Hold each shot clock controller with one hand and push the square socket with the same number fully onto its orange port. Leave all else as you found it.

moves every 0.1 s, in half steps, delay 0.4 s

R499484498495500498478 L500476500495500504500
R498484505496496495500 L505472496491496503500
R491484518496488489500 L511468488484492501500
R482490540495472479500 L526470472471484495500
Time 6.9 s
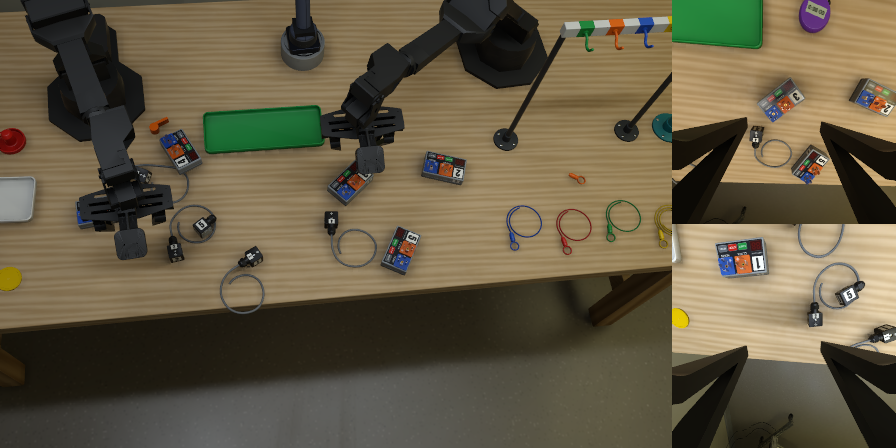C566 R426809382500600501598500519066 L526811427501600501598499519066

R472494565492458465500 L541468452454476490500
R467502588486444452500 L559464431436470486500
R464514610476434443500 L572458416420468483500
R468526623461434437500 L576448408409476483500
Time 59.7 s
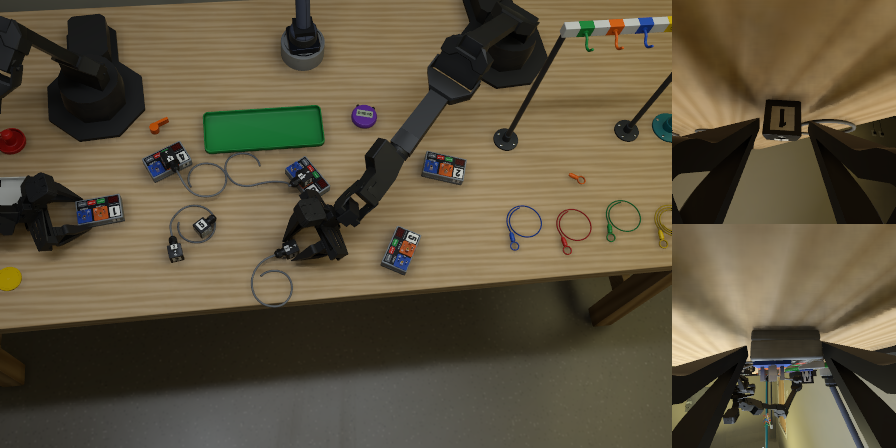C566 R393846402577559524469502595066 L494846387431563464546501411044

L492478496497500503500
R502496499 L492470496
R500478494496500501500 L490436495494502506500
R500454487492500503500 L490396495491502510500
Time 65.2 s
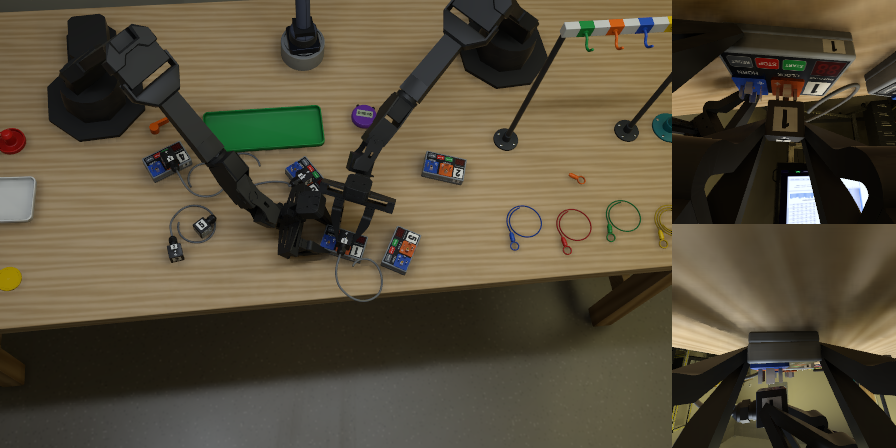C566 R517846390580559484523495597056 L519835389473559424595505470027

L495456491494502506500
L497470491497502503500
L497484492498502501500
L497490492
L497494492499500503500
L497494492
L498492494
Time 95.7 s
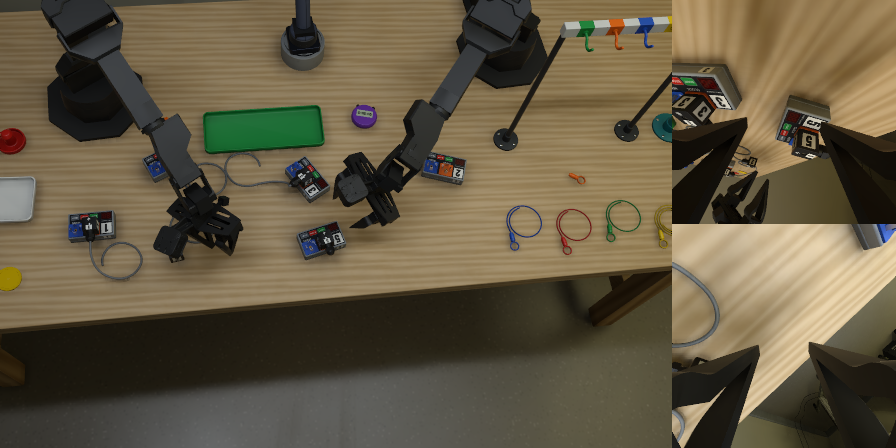C566 R459836381524592469581463454045 L521837406451586483559518421066

R455504518467454528500 L563476567515410452500
R474522511483468519500 L568470561505410452500
R487518506491482510500 L569462552493408454500
L571454545482408453500
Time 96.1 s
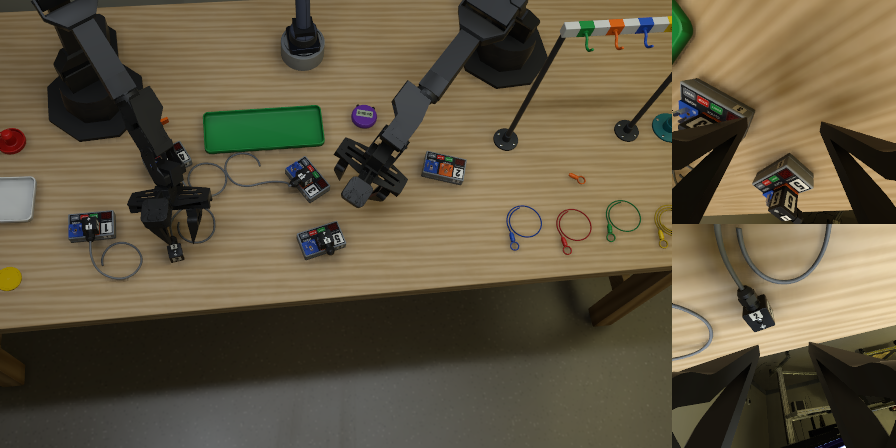C566 R441834384515584448598482501045 L528841421477597495590519462066

L568446538472408455500
R499500498 L566440532463410455500
L565434528451412458500
L562428525442414461500
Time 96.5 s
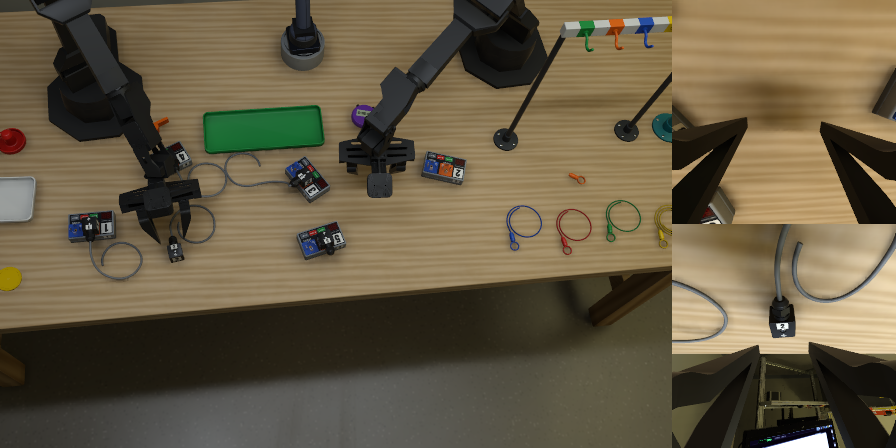C566 R437837386516580443598494519045 L539843431509600498599492514066

L558422520434418463500
L554420515428424468500
L550426510430434474500
L545440508433446479500
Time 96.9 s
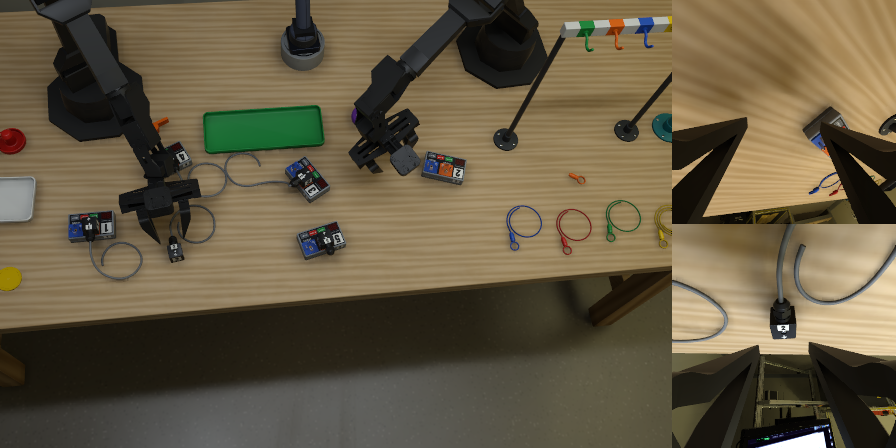C566 R437838386516580442598495520045 L551840437539592493573474564066

L535470505448462484500
L528496501464478489500
L518504498481490494500
L512504498490496497500
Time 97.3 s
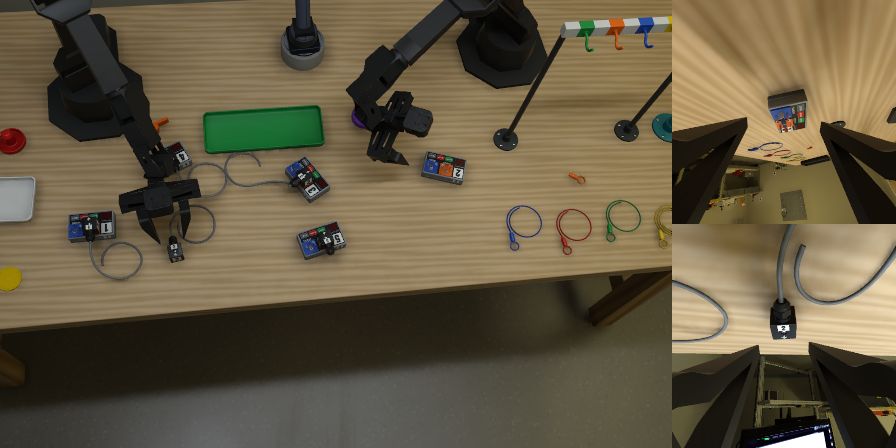C566 R437838386516580442598495520045 L559833439561577484534492594066

hold
hold
hold
hold
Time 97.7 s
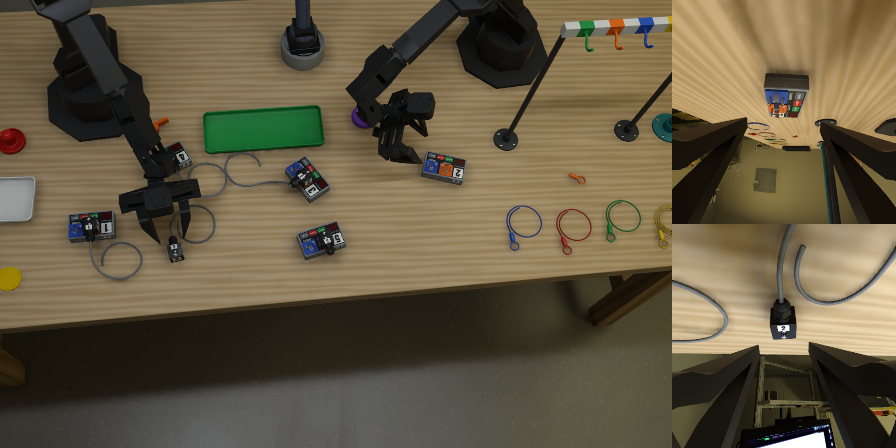C566 R437838386516580442598495520045 L564833440569570480521508597066

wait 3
R501502496 L502502495
R501508491 L506510494
R502516487497500499500 L513526494
R504522480 L521540493
R507528477497500499500 L525550492
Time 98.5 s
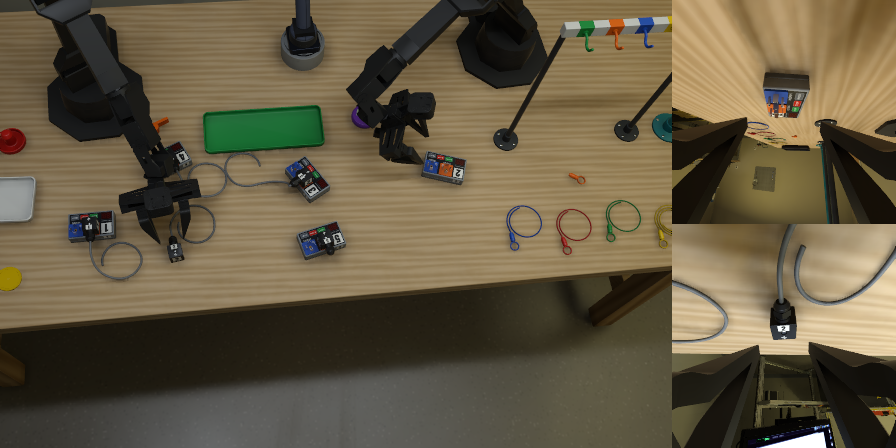C566 R437838386516580442598495520045 L564834440569569480521508598066

R509532476497500499500 L526554491500500500500
R509528476 L525550492
R509524478 L521544493
R507518483 L517532494
